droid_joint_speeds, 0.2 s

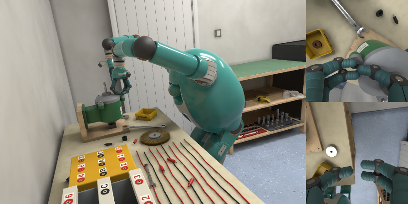R joints 153 84 -108 108 118 -90 141, 462 -260 1014, -1 0 -100, -4 -100 0, 13, tips 0 -16 130, 12 14 131, -12 14 131. L joints 140 47 -86 102 -70 85 109, 462 5 986, 11 0 -99, 89 44 10, 0, tips 0 10 129, 12 -9 130, -12 -2 128. Torso joints 376. Base. Camera 578 1176 1282, -23 -93 -29, -96 27 -12

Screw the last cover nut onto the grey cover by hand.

[0.00, 0.00, 0.00, 0.00, 0.00, 0.00, 0.00, 0.89, 0.000, 0.000, 0.000, 0.000, 0.000, 0.000, 0.000, 0.000, 0.000, -0.17, -0.03, 0.24, 0.00, -0.10, 0.19, -2.02, 1.00, 0.000, -0.009, -0.005, 0.000, 0.012, -0.010, 0.000, 0.004, -0.006, 0.000, 0.000, 0.000, 0.00]
